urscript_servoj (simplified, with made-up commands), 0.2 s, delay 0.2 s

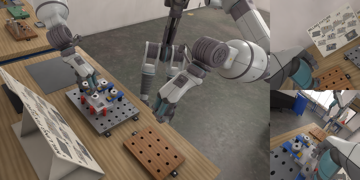R joints 26 94 -49 119 113 -26 -50, 441 -414 102, 4 6 -100, 60 80 7, 45, tips 16 25 153, 34 90 154, 9 90 154. L joints 69 25 -61 103 53 -75 22, 667 -85 226, 0 0 -100, -71 71 0, 28, tips 22 -34 153, 34 -82 155, 9 -82 154. Torso joints 562. Camera 1188 -231 755, -76 4 -64, -4 99 12
right: servoj([0.4497, 1.6484, -0.8504, 2.0786, 1.9736, -0.4571, -0.8806])
right: rq_move(159)
right: set_thumb([0.016, 0.025, 0.153])
right: set_index([0.034, 0.090, 0.154])
right: set_middle([0.009, 0.090, 0.154])
left: servoj([1.2041, 0.4436, -1.0714, 1.8063, 0.9209, -1.3026, 0.3788])
left: rq_move(196)
left: set_thumb([0.022, -0.034, 0.153])
left: set_index([0.034, -0.082, 0.155])
left: set_middle([0.009, -0.082, 0.154])
set_torso([0.562])

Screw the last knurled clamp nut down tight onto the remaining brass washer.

right: servoj([0.4784, 1.6785, -0.8965, 2.0757, 2.1161, -0.5518, -1.1479])
right: rq_move(161)
right: set_thumb([0.024, 0.026, 0.153])
left: servoj([1.2043, 0.4418, -1.0717, 1.8011, 0.9222, -1.3011, 0.3760])
